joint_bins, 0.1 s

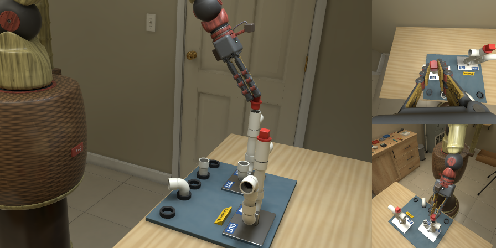R joints -20 27 6 111 108 -14 92, 693 177 301, 56 -4 -83, -7 -100 0, 21. Torso joints 405. Camera 800 -898 585, -26 90 -35, 96 29 4

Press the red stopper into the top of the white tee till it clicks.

128 128 132 126 122 128 135 0 128
